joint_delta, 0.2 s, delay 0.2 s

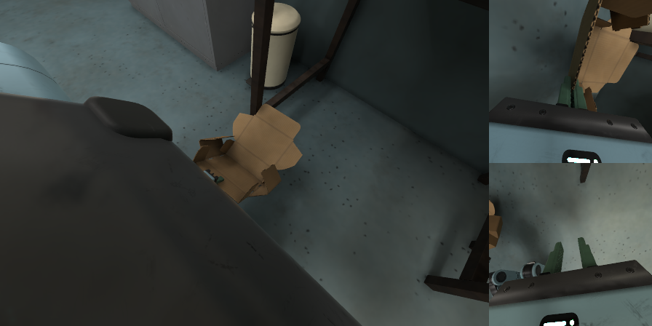R joints 95 116 -28 138 110 -82 33, 392 -423 675, 21 -2 -98, -1 -100 2, 30. L joints 9 23 -14 119 -21 -39 134, 393 270 233, 69 3 -73, 72 5 69, 3. Torso joints 14. Base. Head 44 65. Camera 289 42 873, 31 30 -90, 69 -72 0

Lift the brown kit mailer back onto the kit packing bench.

R502502498500501501498500 L499496502501495500502498 B486483500 E499500
